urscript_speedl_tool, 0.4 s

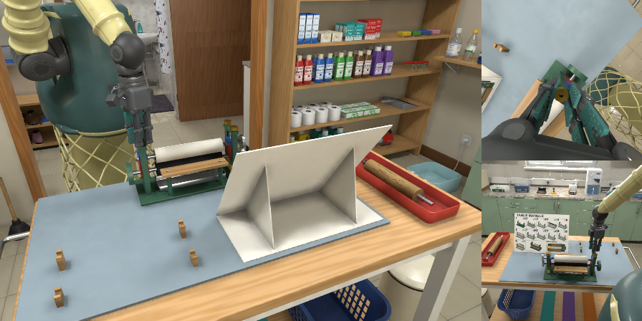R -278 372 855, -1 100 0, -69 0 72, 23. Base. Camera 1439, 0 46 89, 100 0 0

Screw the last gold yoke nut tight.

speedl(in_tool([-0.002, 0.000, 0.001, 0.02, 0.00, -0.54]), a=5)
rq_move(179)
set_base([0.000, 0.000, -0.002])
